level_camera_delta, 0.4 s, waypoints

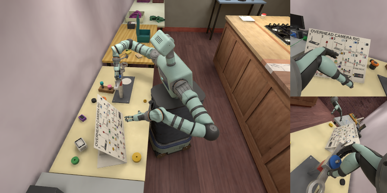R -222 758 1009, 1 100 0, -10 0 -99, 53, tips 14 7 105, 18 72 105, 3 72 105. L -89 790 633, -46 57 68, 83 1 55, 81, tips 13 10 103, 18 -89 104, 3 -89 105. Base. Camera 1762, -1 70 71, 100 1 0

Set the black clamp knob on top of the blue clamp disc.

R500496500500500500503t499499500i499502500m500502500 L500500500 B500500500
